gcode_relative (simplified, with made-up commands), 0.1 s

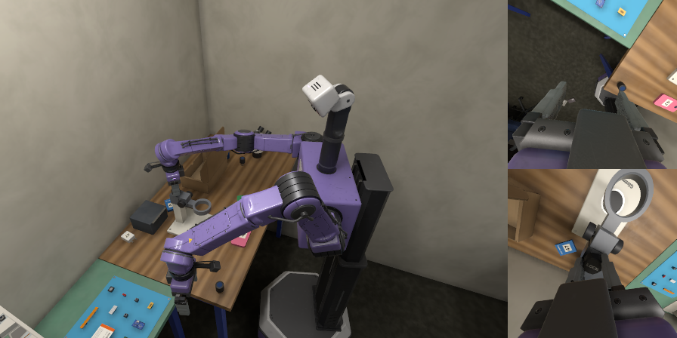R 635 -81 208, 1 -3 -100, -39 92 -3, 34. L 470 380 227, 0 0 -100, 0 -100 0, 94. Base. Camera 262 822 1084, 4 -77 -63, -100 -6 2

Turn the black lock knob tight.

T1 G91 G1 X-0.3 Y0.4 Z-0.1 A0.2 B-0.3 C-11.7 S27.0
